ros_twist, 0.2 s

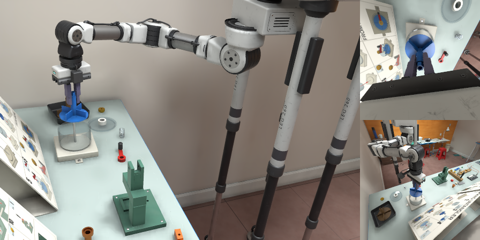R 764 -135 194, 1 0 -100, -94 -34 -1, 17. Base. Camera 870 985 743, -36 -80 -48, -93 36 8

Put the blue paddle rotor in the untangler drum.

twist: {linear: {x: 0.005, y: 0.000, z: -0.023}, angular: {x: 0.00, y: 0.00, z: 0.00}}
gripper: {position: 0.000}
cmd_vel: {linear: {x: 0.000, y: 0.000}, angular: {z: 0.00}}
